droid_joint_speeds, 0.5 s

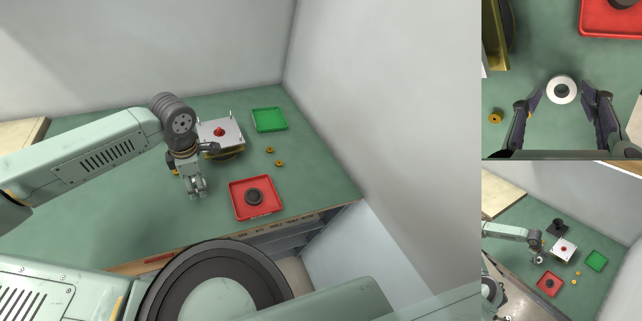R joints -74 101 83 136 77 87 25, 553 28 32, 0 0 -100, -100 -5 0, 68. Torso joints 597. Base. Head -15 52. Camera 229 -20 519, 60 -16 -79, -26 -96 0

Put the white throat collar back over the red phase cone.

[0.00, -0.01, 0.04, 0.01, 0.03, -0.02, -0.01, 0.64, 0.000, 0.000, 0.000, 0.000, 0.00, 0.00]
